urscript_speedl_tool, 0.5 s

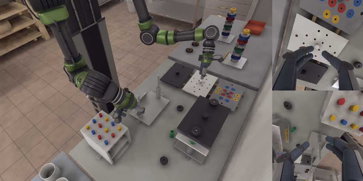R -72 580 415, 10 97 24, -97 4 24, 43, tips 0 -31 145, 12 29 146, -12 29 146. L 332 704 751, 0 100 -1, -31 -1 -95, 21, tips 0 20 146, 12 -19 147, -12 -19 147. Base. Camera 800, -6 73 68, 100 9 0

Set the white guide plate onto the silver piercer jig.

speedl(in_tool([0.000, 0.000, 0.000, 0.00, 0.00, 0.00]), a=5) # right
rq_move(168) # right
set_thumb([0.000, 0.000, 0.000]) # right
set_index([0.000, 0.000, 0.000]) # right
set_middle([0.000, 0.000, 0.000]) # right
speedl(in_tool([0.001, 0.000, 0.005, 0.00, 0.00, 0.00]), a=5) # left
rq_move(211) # left
set_thumb([0.000, 0.000, 0.000]) # left
set_index([0.000, 0.000, 0.000]) # left
set_middle([0.000, 0.000, 0.000]) # left
set_base([0.000, 0.000, 0.000])
